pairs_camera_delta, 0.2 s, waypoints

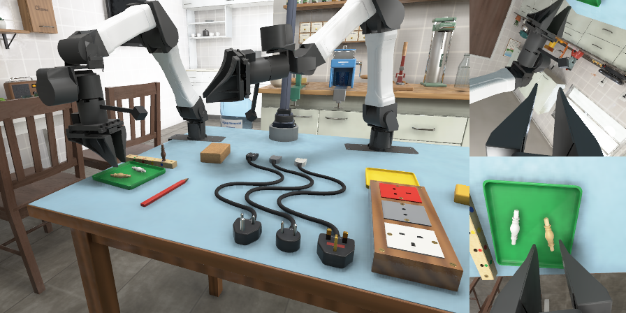R -271 8 686, 5 94 33, -24 33 -91, 29. L -60 -140 693, -94 23 -24, 33 57 -75, 26. Camera 275, -1 -95 -32

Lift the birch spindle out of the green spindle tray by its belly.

R: position x=+0 y=+4 z=+1 rotation rx=-0.1 ry=+1.3 rz=+0.5 | L: position x=-2 y=-5 z=+6 rotation rx=-0.3 ry=+0.4 rz=+1.5
